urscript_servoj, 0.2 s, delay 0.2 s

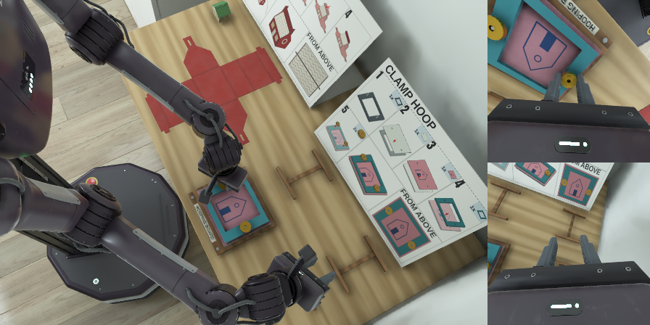R joints 13 -9 46 85 -48 -57 137, 580 -336 186, 67 21 -71, 56 -77 30, 40. L joints 20 -7 -44 57 -32 -74 125, 410 -73 45, 0 1 -100, -77 63 1, 26. Torso joints 919. Base. Camera 381 -424 1134, 8 34 -94, 99 -16 2
servoj([0.2344, -0.1593, 0.7957, 1.4772, -0.8320, -0.9917, 2.3977]) # right
rq_move(163) # right
servoj([0.3454, -0.1234, -0.7731, 0.9866, -0.5559, -1.2838, 2.1895]) # left
rq_move(195) # left
set_torso([0.919])
set_base([0.000, 0.000, 0.0000])

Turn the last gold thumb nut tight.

servoj([0.2343, -0.1589, 0.7945, 1.4764, -0.8303, -0.9911, 2.3968]) # right
servoj([0.3756, -0.1143, -0.8009, 0.9688, -0.6361, -1.2588, 2.0773]) # left
rq_move(255) # left
set_base([0.000, 0.000, -0.0001])
